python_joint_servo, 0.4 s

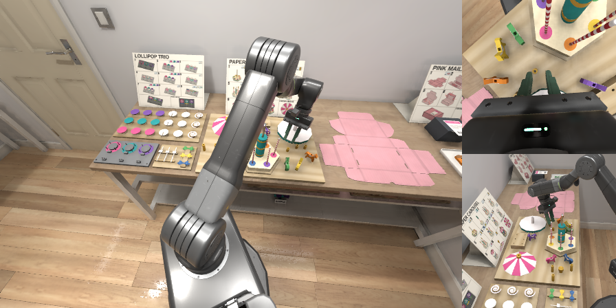R joints 55 58 56 2 85 4, 339 -507 93, -16 28 -95, 86 51 0, 27. Torso joints 428. Camera -98 -33 685, 59 -24 -77, -38 -92 0
arm.servo_j([0.965, 1.011, 0.979, 0.027, 1.481, 0.064])
arm.gripper.move(0.027)
torso.move(0.428)

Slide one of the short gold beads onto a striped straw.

arm.servo_j([0.984, 1.037, 0.993, 0.026, 1.454, 0.053])
